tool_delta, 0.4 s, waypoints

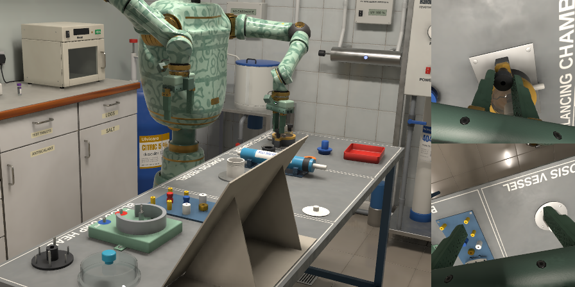R -105 377 1765, 0 100 0, 52 0 85, 110. L 260 524 2192, 0 100 0, -58 0 82, 25. Base. Camera 601, 1 26 97, 100 -3 0

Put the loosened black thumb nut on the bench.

R500500500 L500500500500500403487
